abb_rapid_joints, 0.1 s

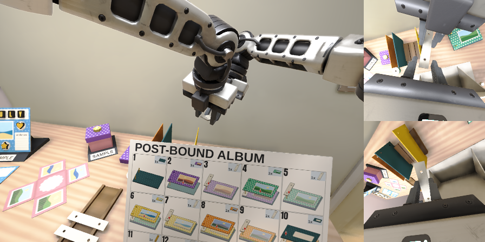R joints 113 26 -112 55 -42 90 64, 541 -144 1058, -16 39 -90, -63 -75 -22, 23. L joints 138 -11 -126 77 -53 54 28, 492 -109 1080, 45 -12 -89, -63 -74 -22, 36. Torso joints 376. Base. Camera 130 -9 1275, 87 -8 -49, -9 -100 0
T_ROB_R: MoveAbsJ [112.6,25.8,-112.4,55.3,-41.5,90.2,63.9], vmax, fine, tool0;
T_ROB_R: g_MoveTo 22.9;
T_ROB_L: MoveAbsJ [138.5,-10.6,-125.5,76.6,-52.9,54.0,28.0], vmax, fine, tool0;
T_ROB_L: g_MoveTo 35.9;
Set_torso [376.4];
Set_base [0.0,0.0,0.0];

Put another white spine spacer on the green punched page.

T_ROB_R: MoveAbsJ [112.2,26.1,-112.4,55.3,-42.0,89.8,62.9], vmax, fine, tool0;
T_ROB_R: g_MoveTo 19.4;
T_ROB_L: MoveAbsJ [139.0,-10.5,-125.4,76.9,-52.7,54.4,28.5], vmax, fine, tool0;
